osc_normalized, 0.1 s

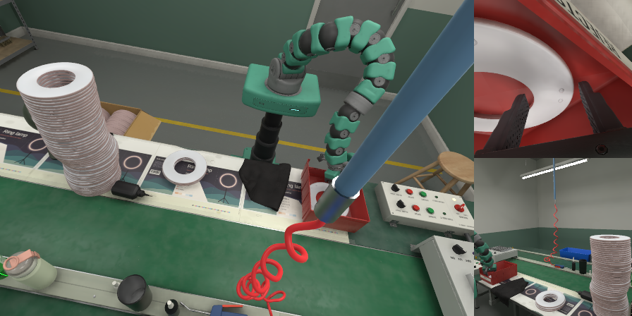R 448 305 28, 29 37 -88, -79 61 0, 59. Camera 1107 -134 860, -66 -2 -75, -15 98 11

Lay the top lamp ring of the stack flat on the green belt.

[-0.003, 0.002, 0.089, 0.000, 0.000, 0.000, -0.06]
